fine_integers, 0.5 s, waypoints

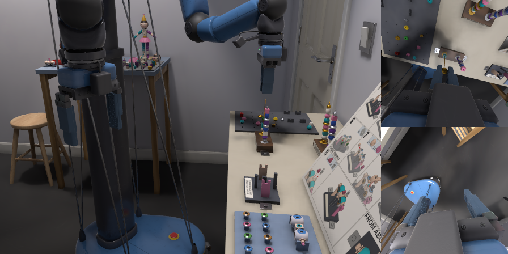R 372 -410 168, 0 0 -100, 0 -100 0, 94. L 488 99 162, 0 0 -100, 59 -81 0, 15. Base. Camera 887 -777 403, -57 74 -36, 80 61 -1
37223,-40970,16780,31412,-1,1,9400,48840,9875,16192,-29890,-9658,-6,1489,0,0,0

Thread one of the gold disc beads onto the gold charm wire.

37262,-41005,16767,31416,-1,-3,9400,48935,9862,14927,-29886,-9654,-4,14,3,-12,-1
